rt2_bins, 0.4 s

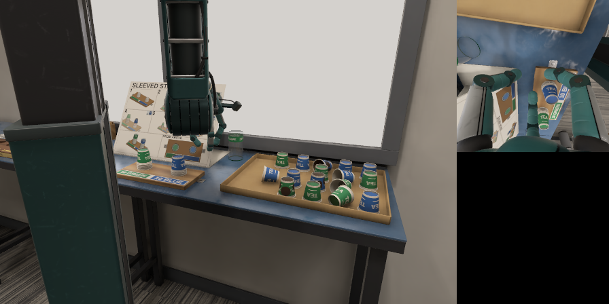R 194 300 105, 0 2 -100, -92 -39 -1, 46, tips 0 -31 152, 27 16 153, -27 16 152. Base. Camera -27 -532 356, 31 90 -31, 94 -33 -1

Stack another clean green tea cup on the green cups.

0 204 121 121 126 129 90 175 128 128 128 128 128 128 128 128 128 128 128 128
